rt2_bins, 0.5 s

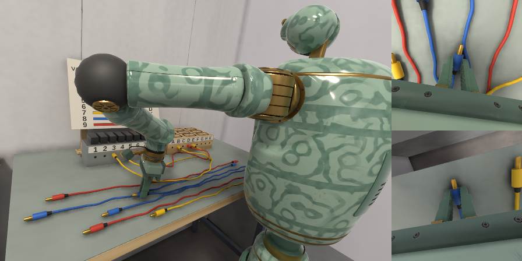R 329 -433 14, 0 -17 -99, -100 2 -1, 15. L 342 353 16, 6 15 -99, 95 -30 1, 15. Base. Camera -158 632 378, 71 -67 -23, -65 -74 15

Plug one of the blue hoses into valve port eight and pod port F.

0 171 144 172 128 128 169 255 164 120 169 128 127 98 254 128 128 128
